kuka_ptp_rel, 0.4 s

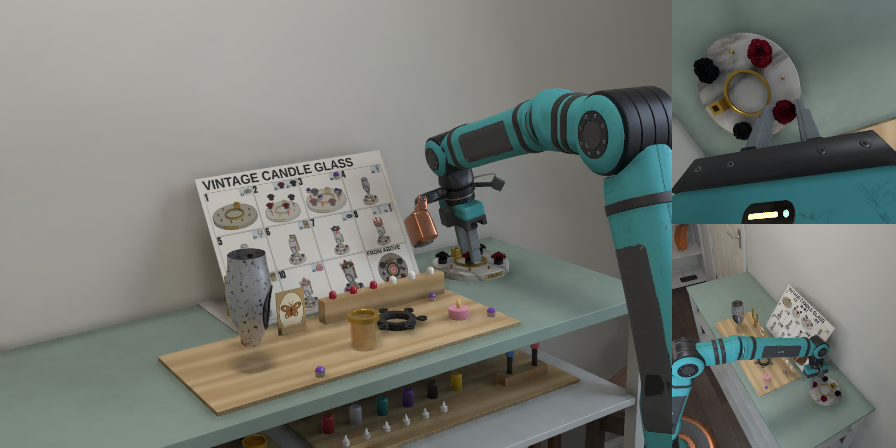R joints 0 16 91 -12 73 -87, 812 -49 855, 0 -21 -98, -100 -1 0, 31. Camera -759 833 1424, 90 -34 -27, -36 -93 -4

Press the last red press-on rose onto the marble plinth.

PTP_REL {A1 0.04, A2 0.44, A3 1.28, A4 -0.13, A5 -1.69, A6 0.35}
GRIP(21.0)
